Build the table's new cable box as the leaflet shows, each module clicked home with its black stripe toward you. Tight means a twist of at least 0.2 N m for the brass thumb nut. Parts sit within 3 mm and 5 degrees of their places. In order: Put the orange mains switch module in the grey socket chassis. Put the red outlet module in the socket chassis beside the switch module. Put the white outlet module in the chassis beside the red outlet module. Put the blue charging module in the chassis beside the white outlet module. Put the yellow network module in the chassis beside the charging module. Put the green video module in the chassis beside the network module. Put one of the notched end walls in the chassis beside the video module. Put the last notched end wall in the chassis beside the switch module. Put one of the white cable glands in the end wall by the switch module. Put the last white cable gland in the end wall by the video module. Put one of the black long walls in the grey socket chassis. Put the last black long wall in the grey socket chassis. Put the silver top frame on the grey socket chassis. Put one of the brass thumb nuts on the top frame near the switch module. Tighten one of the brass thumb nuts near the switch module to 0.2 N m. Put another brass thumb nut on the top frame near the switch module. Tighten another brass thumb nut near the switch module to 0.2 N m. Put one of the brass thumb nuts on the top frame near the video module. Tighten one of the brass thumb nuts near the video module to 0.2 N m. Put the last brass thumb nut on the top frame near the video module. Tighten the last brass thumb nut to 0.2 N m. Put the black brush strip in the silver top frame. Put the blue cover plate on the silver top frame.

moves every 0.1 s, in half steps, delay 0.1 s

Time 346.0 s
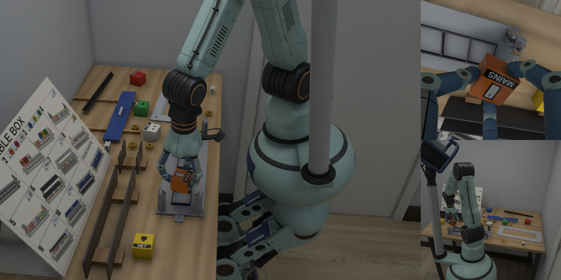C537 R493680455500600500482500402040t500477645i527514647m473514646e532554501

R499520521500470500500
R499518508500486500500
hold
hold
Rt500516493i466488482m533487483
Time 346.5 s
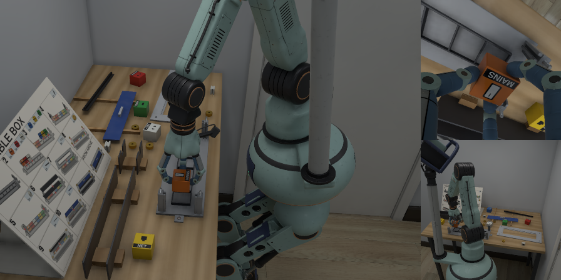C537 R493684458500600501497501400040t500477645i527514647m473514646e531555501

hold
R499504502
R500508504496500500500
R501520503494500500500
R502536501
R502542501t500515493m533488483
